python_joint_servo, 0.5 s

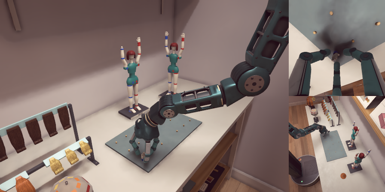R joints -35 7 66 -14 -30 -154, 415 226 37, 4 10 -99, -94 -33 -7, 39, tips 0 -28 152, 24 14 152, -24 14 153. Torso joints 832. Base. Camera -10 674 596, 61 -66 -44, -74 -67 -2
arm.servo_j([-0.605, 0.118, 1.156, -0.247, -0.524, -2.681])
arm.gripper.move(0.039)
arm.move_thumb(0.000, -0.028, 0.152)
arm.move_index(0.024, 0.014, 0.152)
arm.move_middle(-0.024, 0.014, 0.153)
torso.move(0.832)
base.move(0.000, 0.000, 0.000)

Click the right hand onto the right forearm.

arm.servo_j([-0.605, 0.126, 1.124, -0.260, -0.498, -2.665])
arm.gripper.move(0.031)
arm.move_thumb(0.000, -0.024, 0.152)
arm.move_index(0.020, 0.012, 0.152)
arm.move_middle(-0.019, 0.011, 0.153)
